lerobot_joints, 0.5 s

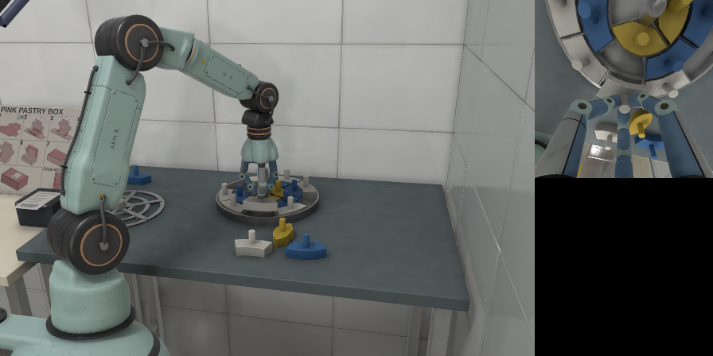R joints 34 9 103 8 59 62, 365 -240 87, 0 1 -100, -16 -99 -1, 9, tips 0 -13 146, 13 7 146, -9 5 146. Torso joints 153. Base. Camera -777 -526 600, 90 21 -37, 22 -98 -2
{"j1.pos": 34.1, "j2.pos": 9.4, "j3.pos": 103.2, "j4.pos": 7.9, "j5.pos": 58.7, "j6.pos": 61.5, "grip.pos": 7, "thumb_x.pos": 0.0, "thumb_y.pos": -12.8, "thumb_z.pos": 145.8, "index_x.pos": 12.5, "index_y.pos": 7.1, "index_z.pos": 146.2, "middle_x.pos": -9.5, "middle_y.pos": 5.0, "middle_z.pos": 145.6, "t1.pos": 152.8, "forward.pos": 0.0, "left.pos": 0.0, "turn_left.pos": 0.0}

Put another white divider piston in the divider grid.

{"j1.pos": 34.0, "j2.pos": 9.6, "j3.pos": 103.5, "j4.pos": 7.8, "j5.pos": 58.2, "j6.pos": 61.5, "grip.pos": 0, "thumb_x.pos": 0.0, "thumb_y.pos": -1.0, "thumb_z.pos": 139.8, "index_x.pos": -3.2, "index_y.pos": -2.7, "index_z.pos": 137.1, "middle_x.pos": 4.5, "middle_y.pos": -2.8, "middle_z.pos": 136.7, "t1.pos": 152.9, "forward.pos": -0.1, "left.pos": -0.1, "turn_left.pos": 0.0}
